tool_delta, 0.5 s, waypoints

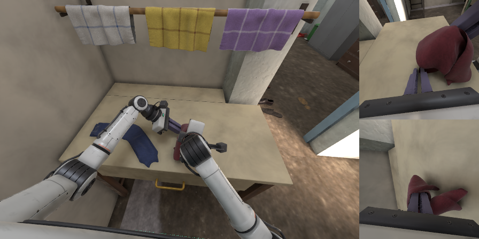R 43 477 346, 2 69 72, -27 69 -67, 6. L 21 540 390, 71 70 -1, -2 0 -100, 10. Base. Head 6 49. Camera 1339, 0 75 66, 100 0 0

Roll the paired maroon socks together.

R500500500500500500502 L496494448502497497518 B500500500
